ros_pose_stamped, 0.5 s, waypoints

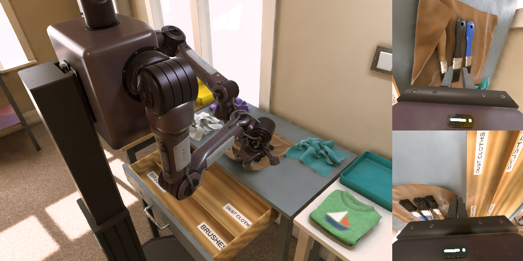R 392 -142 863, 0 33 -94, -100 0 0, 2. L 495 -40 869, 49 0 -87, 87 0 49, 21. Base. Camera -178 -685 1613, 45 67 -59, 78 -61 -10
right_pose: {position: {x: 0.3923, y: -0.1415, z: 0.8631}, orientation: {x: -0.696, y: 0.697, z: 0.120, w: 0.120}}
right_gripper: {position: 0.0024}
left_pose: {position: {x: 0.4949, y: -0.0396, z: 0.8694}, orientation: {x: 0.685, y: 0.683, z: 0.179, w: 0.178}}
left_gripper: {position: 0.0211}
base: {forward: 0.0000, left: 0.0000, turn_left: 0.000}

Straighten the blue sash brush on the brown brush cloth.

right_pose: {position: {x: 0.3924, y: -0.1418, z: 0.8628}, orientation: {x: -0.696, y: 0.697, z: 0.120, w: 0.119}}
right_gripper: {position: 0.0040}
left_pose: {position: {x: 0.5095, y: -0.0390, z: 0.8770}, orientation: {x: 0.708, y: 0.706, z: 0.001, w: -0.001}}
